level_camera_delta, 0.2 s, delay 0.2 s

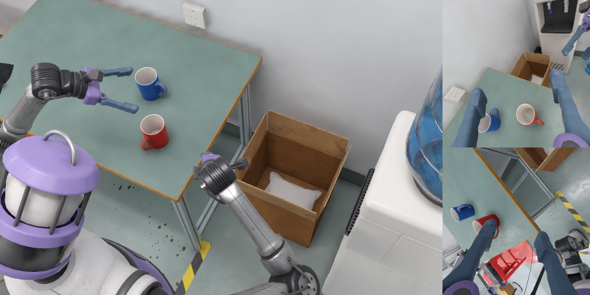R -128 1113 580, -21 83 52, -4 53 -85, 62. L -312 941 732, 81 53 24, 19 15 -97, 100. Camera 1296, -7 86 50, 100 8 0

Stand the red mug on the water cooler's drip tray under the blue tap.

R434516528500480471494 L500500500500500500500
